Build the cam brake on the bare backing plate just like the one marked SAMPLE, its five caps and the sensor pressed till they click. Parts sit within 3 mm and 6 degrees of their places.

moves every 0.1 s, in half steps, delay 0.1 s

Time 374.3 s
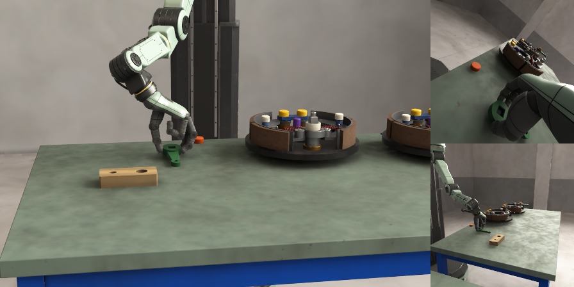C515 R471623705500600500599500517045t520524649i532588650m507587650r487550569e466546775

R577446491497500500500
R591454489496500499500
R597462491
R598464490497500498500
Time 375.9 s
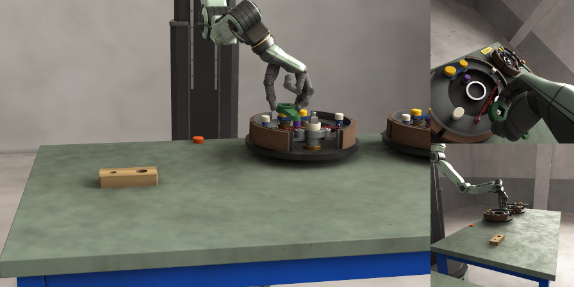C515 R551590694500600493599501516045t520524649i531588650m507587650r487552568e503543772

R569488492
R538508496
R514514498
hold
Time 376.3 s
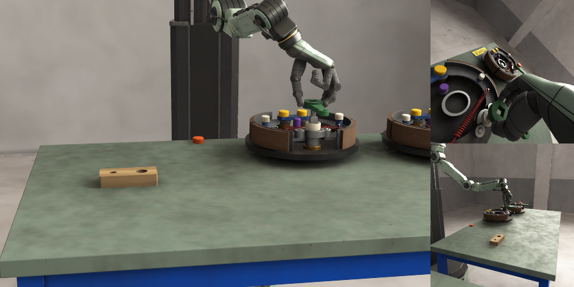C515 R567589692501600492599501516045t520524649i531588650m507587650r487552568e511538769

hold
hold
R499498502
hold
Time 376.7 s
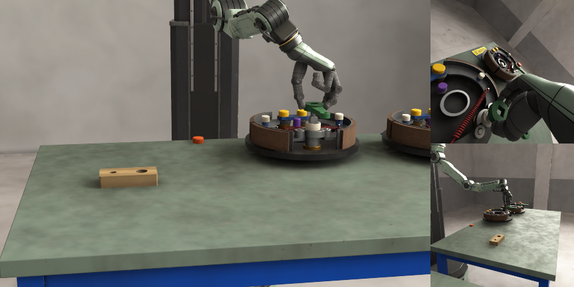C515 R567589692501600491599500516045t520524649i531588650m507587650r487552568e511538769

hold
R499498502497498500500
R499500502497496500500
R499504502
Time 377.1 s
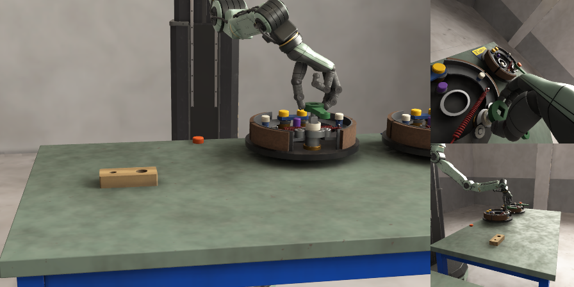C515 R567590692501600491599500516045t520524649i531588650m507587650r487552568e511538769

R500506500
R499506502
R499506502
R500508500
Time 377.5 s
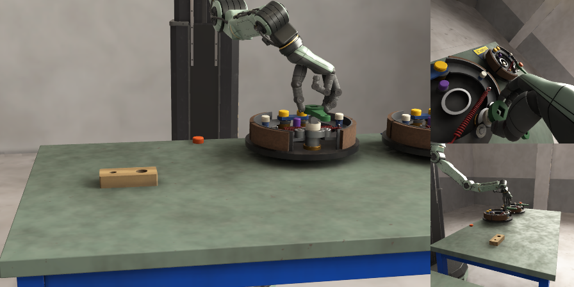C515 R567592692501600491598501518045t520524649i531588650m507587650r487552568e511538769

R500508500
R500506500
R499506502
R499506502
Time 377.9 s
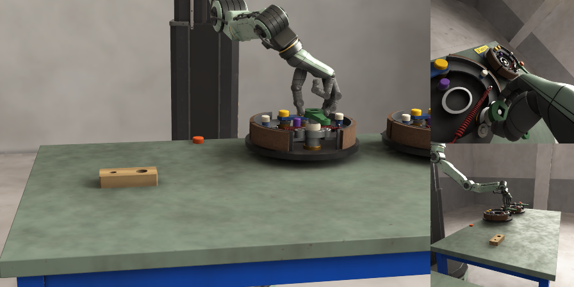C515 R567594692501600491598501517045t520524649i531588650m507587650r487552568e511538769

R499508502
R500508500
R500506500
R500504500
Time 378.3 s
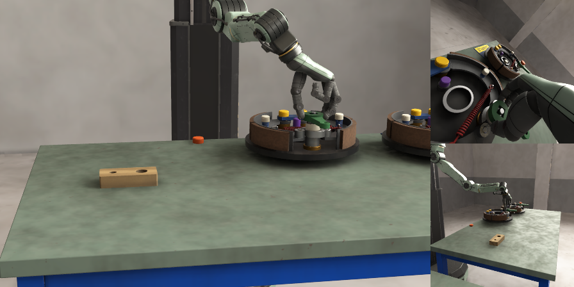C515 R567597692501600491598501517045t520524649i531588650m507587650r487552568e511538769

R499504502
R499504502499502502500
R499504502499504502500
hold
